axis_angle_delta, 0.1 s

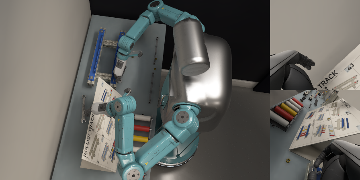R 390 -92 886, -1 0 -100, 31 95 0, 5, tips 18 32 107, 18 59 108, 7 44 65. L 419 236 1142, 0 0 -100, -100 0 0, 96, tips 15 12 123, 21 -106 124, 4 -106 125. Base. Camera 262 657 2365, 2 -42 -91, -99 -14 4

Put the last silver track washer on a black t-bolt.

right position: 3.7 -0.4 0.6; rotation: 0.00 0.00 -1.00 9.5; gripper: 0.2; thumb: 0.0 0.1 -0.1; index: 0.0 -0.4 -0.2; middle: 0.0 0.0 0.0
base: 0.0 0.0 0.0
